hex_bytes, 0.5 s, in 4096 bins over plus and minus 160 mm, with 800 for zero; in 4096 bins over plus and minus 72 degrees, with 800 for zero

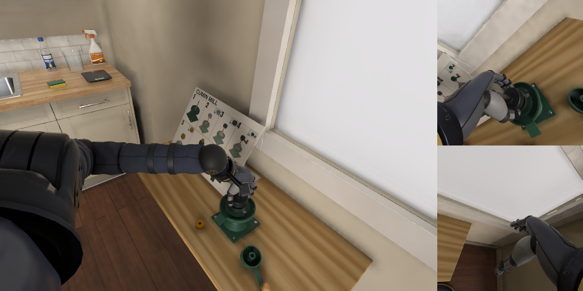R 328 113 125, 0 100 0, 94 0 34, 96, tips 15 -12 123, 21 106 124, 4 106 125, -13 107 122, -28 104 102. L 91 541 477, -1 100 3, -80 1 -60, 49, tips 15 -13 124, 24 -76 125, 6 -77 126, -10 -43 56, -22 -42 51. Camera 661, 3 59 81, 100 -5 0

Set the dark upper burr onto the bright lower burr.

8008008008008008000008008008008008008008008008008008008008008008007FF7FD846800800800A417EB88781D8077C28168037BC816800800800800800800
